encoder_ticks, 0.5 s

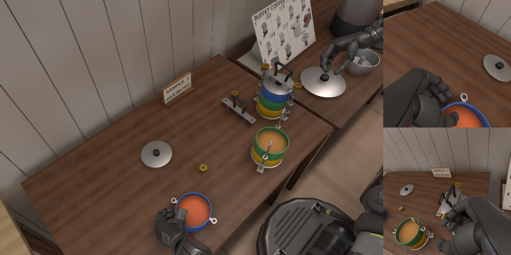R joints 69 74 -41 135 96 -61 78, 358 -137 271, -17 74 -66, 98 7 -17, 20, tips 15 29 124, 21 65 125, 4 64 125, -12 65 121, -27 68 110. L joints 49 97 -76 100 121 -14 40, 432 488 42, 35 -68 -64, -72 -64 28, 26, tips 16 -26 125, 21 -67 125, 4 -68 125, -13 -68 122, -27 -70 109. Torso joints 246. Base. Camera 181 647 883, 43 -40 -81, -70 -72 -1
2831,2888,1577,3589,3142,1359,2937,20,15,29,124,21,65,125,4,64,125,-12,65,121,-27,68,110,2608,3157,1186,3182,3429,1891,2502,26,16,-26,125,21,-67,125,4,-68,125,-13,-68,122,-27,-70,109,246,0,0,2048

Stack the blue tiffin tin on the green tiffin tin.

2831,2888,1577,3589,3141,1359,2937,21,15,29,125,21,65,125,4,64,125,-12,65,121,-27,68,110,2606,3156,1188,3181,3424,1890,2506,12,15,-34,125,21,-59,125,4,-59,125,-13,-60,122,-27,-61,109,246,0,0,2048
